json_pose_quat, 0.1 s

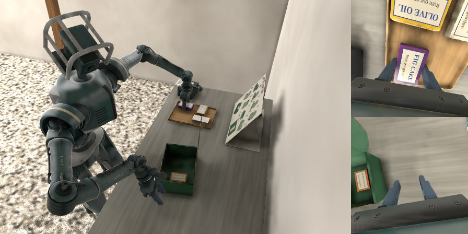R 447 -226 124, 45 4 -89, 10 -99 0, 46. L 370 558 37, 1 0 -100, -10 -99 0, 57. Base. Camera 678 -942 1136, -19 76 -62, 97 26 2
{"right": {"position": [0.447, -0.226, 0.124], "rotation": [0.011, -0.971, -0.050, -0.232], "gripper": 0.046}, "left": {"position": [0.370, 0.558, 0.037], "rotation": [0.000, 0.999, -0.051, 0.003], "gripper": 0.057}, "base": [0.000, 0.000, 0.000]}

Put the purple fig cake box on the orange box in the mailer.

{"right": {"position": [0.447, -0.227, 0.124], "rotation": [0.011, -0.971, -0.050, -0.233]}, "left": {"position": [0.373, 0.541, 0.083], "rotation": [0.000, 0.999, -0.047, 0.003], "gripper": 0.047}}
